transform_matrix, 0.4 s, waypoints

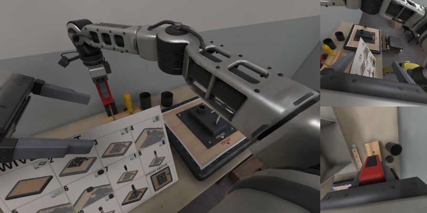R 583 -45 977, 0 0 -100, 100 1 0, 42. L 308 6 1107, -6 -81 -58, -100 7 0, 110. Base. Head -29 41. Camera 114 -41 1265, 66 -36 -66, -48 -88 0
right matrix: -0.012 1.000 0.002 0.583 1.000 0.012 -0.003 -0.045 -0.003 0.002 -1.000 0.977; gripper: 0.042
left matrix: -0.039 -0.997 -0.062 0.308 -0.578 0.073 -0.813 0.006 0.815 0.004 -0.580 1.107; gripper: 0.110
base: 0.000 0.000 0.000
head: -0.504 0.724

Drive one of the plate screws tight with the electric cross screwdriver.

right matrix: -0.013 1.000 0.002 0.552 1.000 0.013 -0.003 -0.079 -0.003 0.002 -1.000 1.035; gripper: 0.032
left matrix: -0.039 -0.997 -0.062 0.308 -0.578 0.073 -0.812 0.005 0.815 0.004 -0.580 1.107
head: -0.506 0.723
